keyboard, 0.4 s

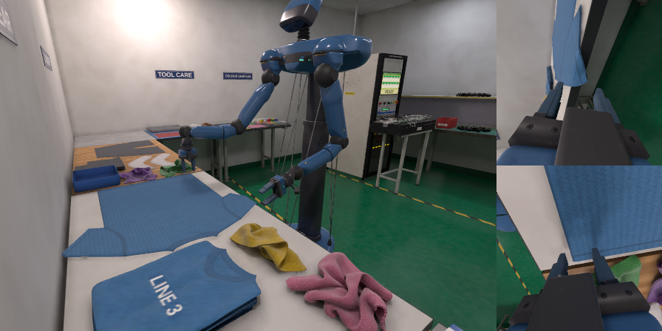R -355 458 1420, 0 100 0, -85 0 -52, 48. L 70 490 1089, -76 35 -55, 25 94 24, 60. Base. Camera 1278, 0 29 96, 100 1 0

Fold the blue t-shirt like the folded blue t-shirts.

R> f7 w1 q2 x3 L> a2 f7 w3 k1 e2
